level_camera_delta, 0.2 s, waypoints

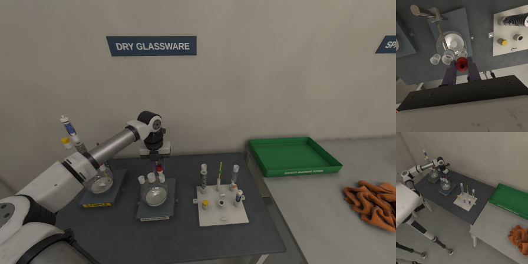R -165 483 441, 0 100 -1, 100 0 7, 25. Base. Camera 741, 0 56 83, 100 0 0

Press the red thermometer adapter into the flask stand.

R503509499501500500475 B500500500
